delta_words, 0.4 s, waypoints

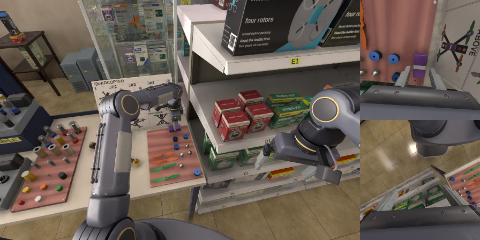R 275 396 198, 0 100 0, -97 0 23, 110. L -30 649 602, 0 100 0, -23 0 97, 46. Base. Camera 701, 0 72 70, 100 0 0

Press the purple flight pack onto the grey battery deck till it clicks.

R left 1 tipaway 0 L left 2
